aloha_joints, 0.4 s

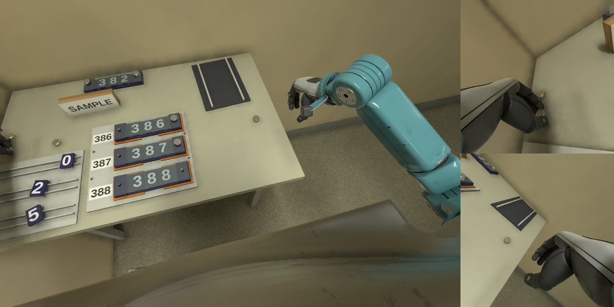R joints 14 42 -12 126 27 -84 31, 452 -291 97, 0 0 -100, 100 0 0, 30, tips 15 24 124, 21 69 126, 4 69 125. L joints 42 33 -1 53 19 -54 13, 598 543 17, 2 1 -100, -87 -49 -2, 15, tips 15 -32 124, 21 -62 125, 4 -63 125. Torso joints 300. Base. Camera 134 -16 556, 46 -12 -88, -25 -97 0
[0.733, 0.573, -0.016, 0.931, 0.332, -0.950, 0.234, 0.16, 0.015, -0.032, 0.124, 0.021, -0.062, 0.125, 0.004, -0.063, 0.125, 0.250, 0.726, -0.210, 2.201, 0.476, -1.462, 0.546, 0.31, 0.015, 0.024, 0.124, 0.021, 0.069, 0.126, 0.004, 0.069, 0.125, 0.300, 0.000, 0.000, 0.000]

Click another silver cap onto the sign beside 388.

[0.689, 0.594, -0.001, 1.085, 0.341, -1.059, 0.260, 0.00, 0.016, -0.037, 0.123, 0.021, -0.058, 0.124, 0.004, -0.058, 0.124, 0.249, 0.726, -0.209, 2.202, 0.476, -1.462, 0.546, 0.31, 0.015, 0.024, 0.124, 0.021, 0.069, 0.126, 0.004, 0.069, 0.125, 0.300, 0.000, 0.000, 0.000]
